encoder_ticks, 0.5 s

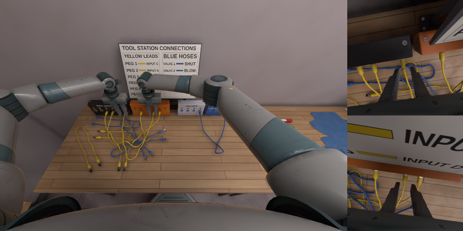R joints 77 -6 -95 63 79 -81 70, 630 138 77, 0 0 -100, 0 -100 0, 30. L joints 76 49 -94 92 80 -76 43, 629 335 77, 0 0 -100, -3 -100 0, 30. Torso joints 834. Base. Head 0 52. Camera 134 4 702, 61 0 -79, 0 -100 0
2919,1985,969,2767,2952,1128,2846,30,2918,2600,979,3092,2961,1181,2539,30,834,0,0,2048,2047,2640

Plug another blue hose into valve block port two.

2951,2196,972,3061,2955,1106,2925,30,2951,2605,923,3361,2914,1164,2227,30,833,0,0,2048,2047,2640
